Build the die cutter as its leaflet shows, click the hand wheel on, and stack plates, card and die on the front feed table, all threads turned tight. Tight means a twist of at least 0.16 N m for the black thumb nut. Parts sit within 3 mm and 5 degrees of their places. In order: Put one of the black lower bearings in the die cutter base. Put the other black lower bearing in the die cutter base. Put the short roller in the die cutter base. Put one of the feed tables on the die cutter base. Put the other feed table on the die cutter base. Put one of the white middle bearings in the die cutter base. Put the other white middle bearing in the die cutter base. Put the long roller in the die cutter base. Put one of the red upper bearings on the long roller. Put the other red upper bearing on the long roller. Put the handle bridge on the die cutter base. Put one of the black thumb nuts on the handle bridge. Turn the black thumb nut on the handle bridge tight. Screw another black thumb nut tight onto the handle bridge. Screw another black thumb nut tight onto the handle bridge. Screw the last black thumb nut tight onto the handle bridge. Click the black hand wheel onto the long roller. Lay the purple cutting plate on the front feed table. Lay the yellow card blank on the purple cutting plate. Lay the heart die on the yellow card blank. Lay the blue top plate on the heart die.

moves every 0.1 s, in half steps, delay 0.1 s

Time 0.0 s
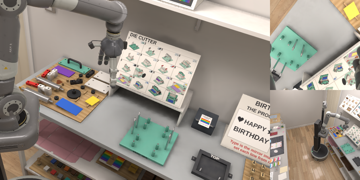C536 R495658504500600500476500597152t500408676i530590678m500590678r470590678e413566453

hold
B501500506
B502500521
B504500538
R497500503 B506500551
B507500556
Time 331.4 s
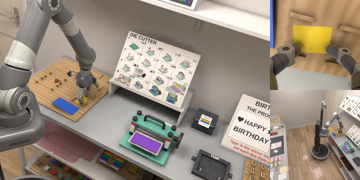C536 R462737547500600500529500596043t500463676i530620661m500530678r470620661e426586505

Ri500492506r500492506
Ri500493505r500492506
Ri500494504r500492505
R500500503i500494504r500492505
R500496503i500494504r500492505
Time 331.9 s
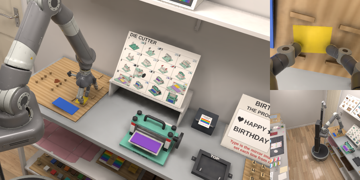C536 R462737548500600500529500596043t500464676i530609669m500531678r470606670e426586505

R500492500i500494503r500492504
R501488499
R500482500i500497502r500496502
R500472500500504500500i500495502r500497501
R499450499500510500500
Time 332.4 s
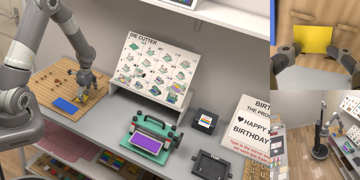C536 R462733548500600501530499595043t500464676i530603673m500531678r470599674e424584502

R501420499500520500500i500497501
R504410481499530501500i500498501
R511420450499534501500
R516444422499536501500
R520468403499538501500
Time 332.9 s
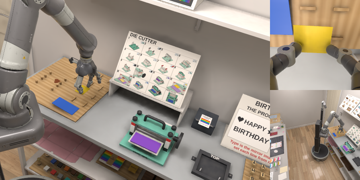C536 R464712538500600501555499584043t500464676i530598675m500531678r470597675e417573485

R522486395497538500500
R522496395497534500500
R524500393497532500500
R524500393499532499500
R524500393500530500500
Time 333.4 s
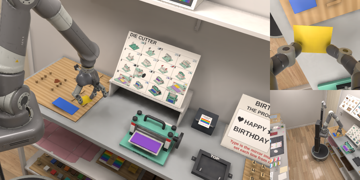C536 R470710508500600501579499561043t500464676i530598675m500531678r470597675e416568468

R524502393499530501500
R532502399497532500500
R547502404497534500500
R562500413497536500500
R576500426497536500500e532510533
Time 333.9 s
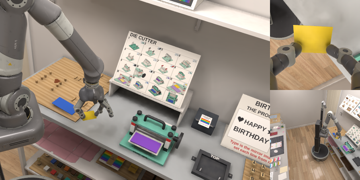C536 R481710481500600501594500533043t500464676i530598675m500531678r470597675e418567461

R589500441499534499500
R599500456499532499500
R605500464499532499500
R604502471499532499500
R604500474499530499500
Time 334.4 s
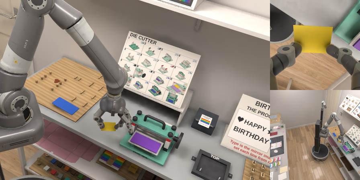C536 R508710468500600500600500501043t500464676i530598675m500531678r470597675e435574475

R605500476499530499500
R607502474500532497500
R605506476500534497500
R600516481500536497500
R593534489500536497500
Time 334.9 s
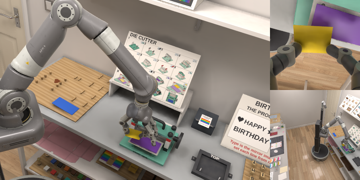C536 R539713461499600500594500466043t500464676i530598675m500531678r470597675e457589482

R569542499500528497500
R537538507500518497500
R513524510500510497500
hold
R499502501
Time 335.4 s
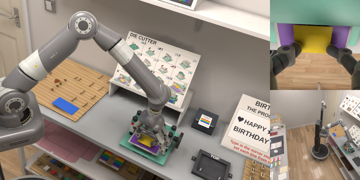C536 R547720462500600499589500454043t500464676i530598675m500531678r470597675e467598485

R499500499501500499500
R500500500
hold
R500504500
R501510499501498499500
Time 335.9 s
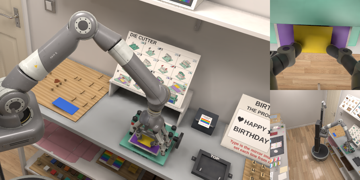C536 R547721462500600500589500454043t500464676i530598675m500531678r470597675e467598485

R501512499
R500510500
R500506500t500505499i500502499m500493498r500503499
Rt500502499i500513493m500498499r500512494
R500500500t500499500i500523485m500504500r500522487
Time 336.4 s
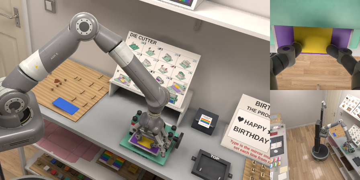C536 R547723461501600501589500455044t500464676i530601673m500531678r470601673e468599484

Rt500497500i500523484m500506500r500522485
Rr500515489
Ri500508494r500508493
Rm500501500
hold
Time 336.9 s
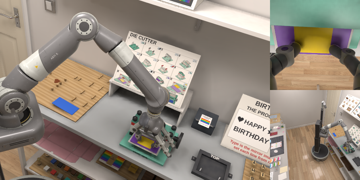C536 R547723461501600501589499455051t500462676i530625657m500536678r470623659e468599485

R499492499r500503497
R497478494e492492500
R495466490e487488499
R494464489
R495472490
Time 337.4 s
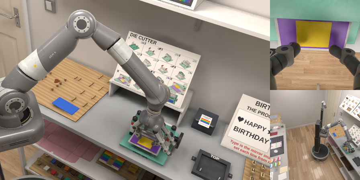C536 R546716460501600501589499455052t500461676i530625657m500536678r470622660e465596484

R497488494r500504496
hold
hold
Rr500503497
R495494506501498501500t500508500m500491500
